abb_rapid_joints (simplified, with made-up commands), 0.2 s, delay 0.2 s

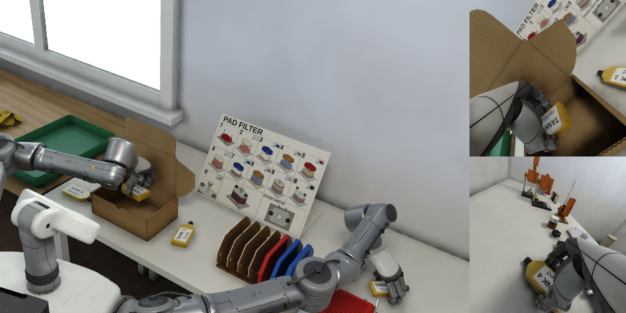R joints 67 70 -53 39 -136 100 -64, 627 -743 19, 17 -17 -97, -70 -71 0, 62, tips 12 11 134, 25 89 135, 6 90 135, -11 90 131. L joints 91 50 -75 115 60 -85 67, 664 80 115, 6 24 -97, -97 26 0, 47, tips 13 -17 134, 26 -79 135, 6 -82 136, -11 -80 132. Torso joints 519. Base. Camera -643 -567 1152, 82 21 -53, 29 -95 8
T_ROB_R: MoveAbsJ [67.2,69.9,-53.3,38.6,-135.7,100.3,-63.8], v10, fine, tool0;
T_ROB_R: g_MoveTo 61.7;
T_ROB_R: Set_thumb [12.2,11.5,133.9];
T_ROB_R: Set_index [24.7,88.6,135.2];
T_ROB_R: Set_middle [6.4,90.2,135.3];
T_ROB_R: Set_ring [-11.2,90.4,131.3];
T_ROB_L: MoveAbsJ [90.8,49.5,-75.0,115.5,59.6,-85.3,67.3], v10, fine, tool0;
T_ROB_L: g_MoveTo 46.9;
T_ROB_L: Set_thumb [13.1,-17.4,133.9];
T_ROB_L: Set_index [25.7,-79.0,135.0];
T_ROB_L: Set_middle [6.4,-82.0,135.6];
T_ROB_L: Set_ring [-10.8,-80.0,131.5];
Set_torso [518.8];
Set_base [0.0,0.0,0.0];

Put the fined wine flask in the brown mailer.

T_ROB_R: MoveAbsJ [67.2,69.9,-53.2,38.6,-135.7,100.2,-63.9], v10, fine, tool0;
T_ROB_R: g_MoveTo 39.7;
T_ROB_R: Set_thumb [12.5,17.7,134.1];
T_ROB_R: Set_index [24.2,83.2,135.6];
T_ROB_R: Set_middle [6.4,84.7,135.3];
T_ROB_R: Set_ring [-11.1,82.3,131.3];
T_ROB_L: MoveAbsJ [83.7,47.5,-78.5,116.0,50.6,-82.8,70.4], v200, fine, tool0;
T_ROB_L: g_MoveTo 32.0;
T_ROB_L: Set_thumb [11.1,-33.4,131.9];
T_ROB_L: Set_index [24.7,-71.0,134.0];
T_ROB_L: Set_middle [6.4,-74.0,133.6];
T_ROB_L: Set_ring [-10.8,-78.4,131.4];
Set_base [0.0,-0.1,0.0];
